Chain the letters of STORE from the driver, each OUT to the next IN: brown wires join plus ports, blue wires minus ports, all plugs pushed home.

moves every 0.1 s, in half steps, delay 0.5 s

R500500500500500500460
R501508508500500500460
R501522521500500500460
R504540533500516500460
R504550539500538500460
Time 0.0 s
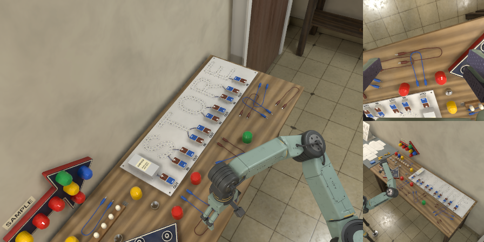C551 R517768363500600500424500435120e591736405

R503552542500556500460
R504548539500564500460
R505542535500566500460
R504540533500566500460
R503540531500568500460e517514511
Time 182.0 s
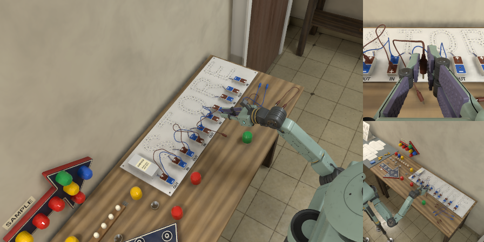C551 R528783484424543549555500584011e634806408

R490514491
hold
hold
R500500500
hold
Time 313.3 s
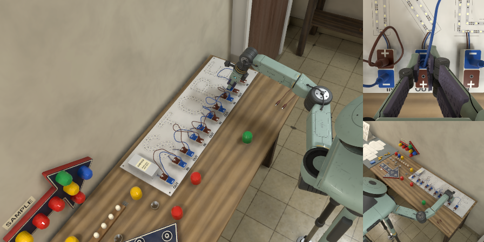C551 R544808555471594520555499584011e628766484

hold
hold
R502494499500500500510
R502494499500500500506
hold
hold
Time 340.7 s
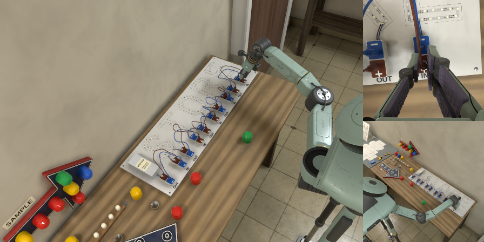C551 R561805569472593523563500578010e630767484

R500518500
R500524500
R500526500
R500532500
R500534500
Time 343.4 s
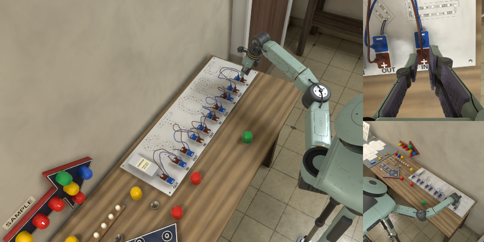C551 R564797567478596518563500578017e626760484

R549452413503494507500
R546456412503494507500
R543462415503494507500
R539466423502494506500
R532472437
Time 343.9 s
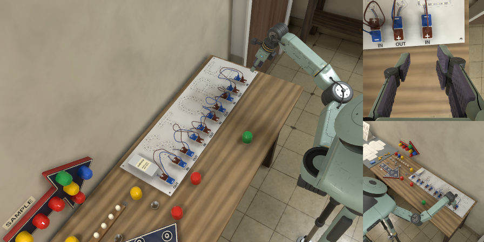C551 R574778556474594521561499579042e645753475

R522480455499496503500
R512490476
hold
hold
hold
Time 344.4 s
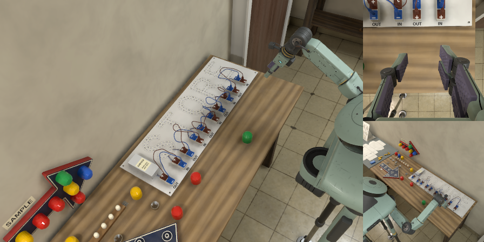C551 R587766533466591524556499583050e665754462

hold
R499500498
hold
R500500500
hold
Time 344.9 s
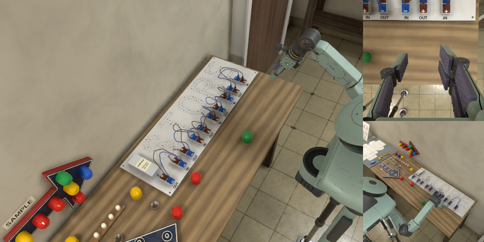C551 R591762525464591523555500584050e669754458

hold
hold
hold
hold
hold
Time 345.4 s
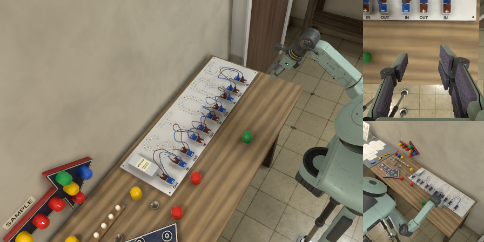C551 R591762524464591523555500584050e669754458

hold
hold
hold
hold
hold
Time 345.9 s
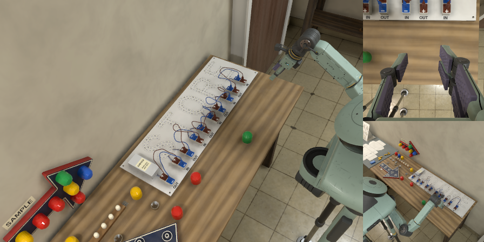C551 R591762524464591523555500584050e669754458

done
